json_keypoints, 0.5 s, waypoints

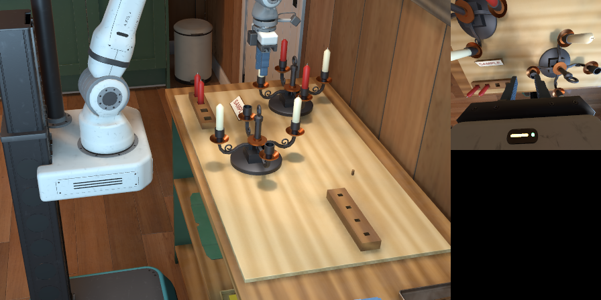R 518 87 244, -2 0 -100, 0 -100 0, 36. Base. Camera -6 -1535 998, 22 83 -52, 97 -24 3
{"arm": {"points": [519.9, 87.4, 364.0, 517.9, 115.5, 244.1, 518.0, 59.3, 244.0]}, "base": [0.0, 0.0, 0.000]}

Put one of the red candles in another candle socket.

{"arm": {"points": [432.0, 266.2, 320.6, 430.9, 294.4, 200.6, 431.0, 238.2, 200.6]}}
